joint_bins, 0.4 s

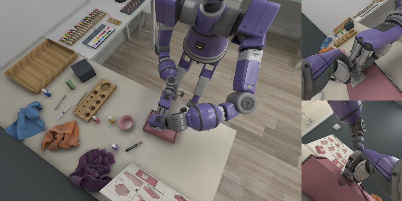R joints 16 12 -39 107 102 32 -105, 476 -8 866, 79 5 -61, 59 18 79, 5, tips 14 37 124, 23 57 125, 6 57 126, -10 40 66. L joints 78 23 -65 78 82 -63 -45, 511 -12 858, 0 -1 -100, -6 100 -1, 17, tips 16 -30 125, 24 -63 126, 6 -62 126, -10 -40 66. Torso joints 457. Base. Camera 789 129 1700, -41 -26 -88, -51 86 -2

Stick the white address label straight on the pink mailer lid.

125 129 127 131 126 129 129 19 128 128 128 128 128 128 128 128 128 128 128 128 128 128 128 128 128 128 128 48 128 126 128 128 129 127 128 129 128 128 128 128 128 128 128 128
